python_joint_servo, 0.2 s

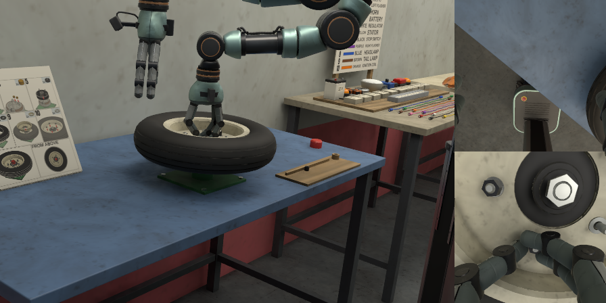R joints 21 -3 63 -3 -83 161, 526 -214 137, 0 0 -100, -94 -34 0, 0, tips 0 -11 145, 12 -1 142, -12 12 148. L joints 49 -15 46 -10 -96 101, 638 90 314, 0 0 -100, 0 -100 0, 126, tips 0 75 145, 12 -74 147, -12 -74 147. Torso joints 939. Base. Camera 506 1303 528, -3 -96 -27, -100 1 9
right.servo_j([0.360, -0.051, 1.097, -0.050, -1.450, 2.818])
right.gripper.move(0.000)
right.move_thumb(0.000, -0.011, 0.145)
right.move_index(0.012, -0.001, 0.142)
right.move_middle(-0.012, 0.012, 0.148)
left.servo_j([0.856, -0.265, 0.801, -0.174, -1.672, 1.756])
left.gripper.move(0.126)
left.move_thumb(0.000, 0.075, 0.145)
left.move_index(0.012, -0.074, 0.147)
left.move_middle(-0.012, -0.074, 0.147)
torso.move(0.939)
base.move(0.000, 0.000, 0.000)

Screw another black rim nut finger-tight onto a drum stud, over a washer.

right.servo_j([0.358, -0.051, 1.093, -0.048, -1.450, 2.821])
right.gripper.move(0.010)
right.move_thumb(0.000, -0.014, 0.145)
right.move_index(0.012, 0.013, 0.147)
right.move_middle(-0.012, 0.013, 0.147)
left.servo_j([0.856, -0.265, 0.803, -0.174, -1.674, 1.755])
